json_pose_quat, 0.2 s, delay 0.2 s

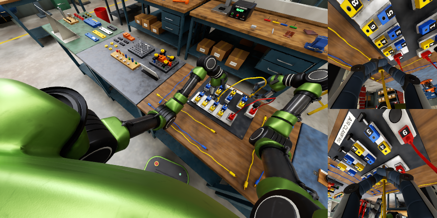R 701 -338 179, -10 39 -91, -82 -56 -15, 0, tips 0 -7 142, 12 -4 142, -12 14 147. L 600 -134 174, -24 -35 -90, 53 -83 18, 0, tips 0 8 145, 12 2 142, -12 -13 147. Base. Head 22 59. Camera 99 22 718, 47 19 -86, 37 -93 0
{"right": {"position": [0.701, -0.338, 0.179], "rotation": [0.156, -0.872, 0.444, 0.136], "gripper": 0.000, "thumb": [0.000, -0.007, 0.142], "index": [0.012, -0.004, 0.142], "middle": [-0.012, 0.014, 0.147]}, "left": {"position": [0.600, -0.134, 0.174], "rotation": [0.141, 0.941, 0.258, -0.168], "gripper": 0.000, "thumb": [0.000, 0.008, 0.145], "index": [0.012, 0.002, 0.142], "middle": [-0.012, -0.013, 0.147]}, "base": [0.000, 0.000, 0.000], "head": [0.382, 1.035]}

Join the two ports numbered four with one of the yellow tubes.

{"right": {"position": [0.706, -0.347, 0.124], "rotation": [0.178, -0.868, 0.444, 0.136], "thumb": [0.000, 0.008, 0.135], "index": [0.012, -0.011, 0.137], "middle": [-0.012, -0.012, 0.133]}, "left": {"position": [0.602, -0.136, 0.124], "rotation": [0.145, 0.940, 0.257, -0.170], "thumb": [0.000, -0.002, 0.141], "index": [0.012, 0.005, 0.141], "middle": [-0.012, 0.006, 0.137]}}
